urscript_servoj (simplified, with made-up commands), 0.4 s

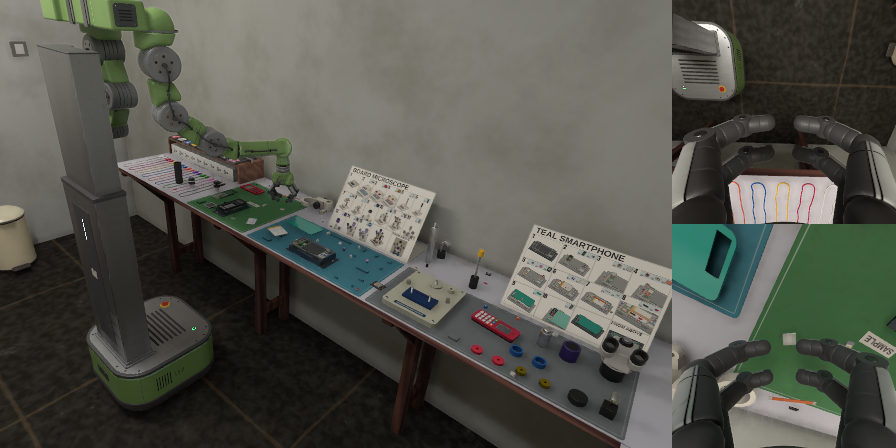R joints 15 5 34 46 155 97 15, 545 -298 49, 10 6 -99, -51 86 0, 24, tips 18 -20 131, 18 20 131, -18 20 131, -18 -20 131. L joints 92 -22 45 77 137 124 -45, 69 541 99, 0 0 -100, -1 100 0, 18, tips 19 17 131, 18 -17 131, -18 -17 131, -18 17 131. Torso joints 848. Base. Camera -650 -1550 807, 70 55 -45, 64 -76 7
right: servoj([0.2565, 0.0949, 0.6021, 0.7990, 2.7090, 1.6926, 0.2557])
right: rq_move(206)
right: set_thumb([0.018, -0.020, 0.131])
right: set_index([0.018, 0.020, 0.131])
right: set_middle([-0.018, 0.020, 0.131])
right: set_ring([-0.018, -0.020, 0.131])
left: servoj([1.6072, -0.3782, 0.7775, 1.3433, 2.3854, 2.1676, -0.7813])
left: rq_move(219)
left: set_thumb([0.019, 0.017, 0.131])
left: set_index([0.018, -0.017, 0.131])
left: set_middle([-0.018, -0.017, 0.131])
left: set_ring([-0.018, 0.017, 0.131])
set_torso([0.848])
set_base([0.000, 0.000, 0.0000])

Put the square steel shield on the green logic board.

right: servoj([0.2139, 0.1891, 0.4961, 0.7274, 2.7669, 1.5762, 0.3253])
right: rq_move(207)
right: set_thumb([0.018, -0.019, 0.131])
right: set_index([0.018, 0.019, 0.130])
right: set_middle([-0.018, 0.019, 0.130])
right: set_ring([-0.018, -0.019, 0.130])
left: servoj([1.6094, -0.3779, 0.7774, 1.3426, 2.3863, 2.1676, -0.7833])
left: set_thumb([0.019, 0.018, 0.131])
left: set_index([0.018, -0.017, 0.130])
left: set_middle([-0.018, -0.017, 0.130])
left: set_ring([-0.018, 0.017, 0.130])
set_base([0.000, 0.000, 0.0001])
